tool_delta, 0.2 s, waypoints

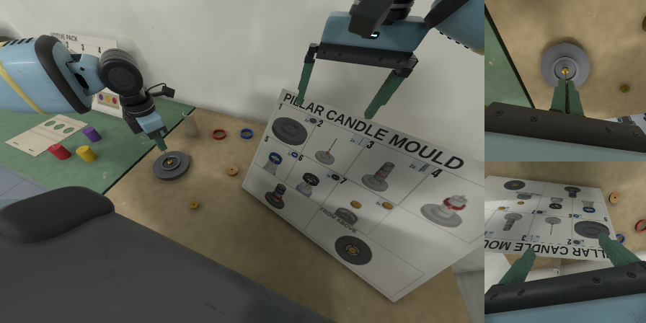R 169 161 273, 0 100 0, -92 0 38, 110. L -244 346 353, 0 100 1, 67 0 -74, 3. Camera 451, 0 77 64, 100 0 0

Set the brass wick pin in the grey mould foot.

R500501500 L499500502500500504497
